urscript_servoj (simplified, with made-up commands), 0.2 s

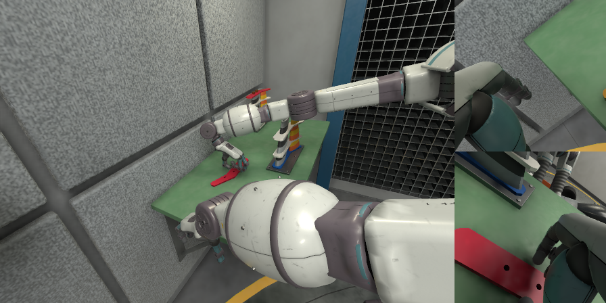R joints 99 27 -83 28 101 -110 -152, 808 -394 810, 0 0 -100, -90 44 0, 34, tips 23 20 139, 23 96 141, 9 55 93. L joints 122 29 -123 76 93 -26 16, 899 95 863, -1 0 -100, -83 56 1, 119, tips 21 14 152, 34 -128 154, 9 -130 155. Torso joints 455. Base. Camera 757 496 1422, 8 -87 -49, -100 -5 -8
right: servoj([1.7298, 0.4744, -1.4491, 0.4961, 1.7561, -1.9208, -2.6507])
right: rq_move(181)
right: set_thumb([0.023, 0.020, 0.139])
right: set_index([0.023, 0.096, 0.141])
right: set_middle([0.009, 0.055, 0.093])
left: servoj([2.1223, 0.5045, -2.1482, 1.3271, 1.6184, -0.4610, 0.2869])
left: rq_move(0)
left: set_thumb([0.021, 0.014, 0.152])
left: set_index([0.034, -0.128, 0.154])
left: set_middle([0.009, -0.130, 0.155])
set_torso([0.455])
set_base([0.000, 0.000, 0.0000])

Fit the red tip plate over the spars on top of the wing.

right: servoj([1.7260, 0.4656, -1.4491, 0.4796, 1.7523, -1.9179, -2.6601])
right: set_middle([0.008, 0.054, 0.093])
left: set_thumb([0.022, 0.014, 0.152])
left: set_index([0.034, -0.130, 0.154])
left: set_middle([0.009, -0.131, 0.155])
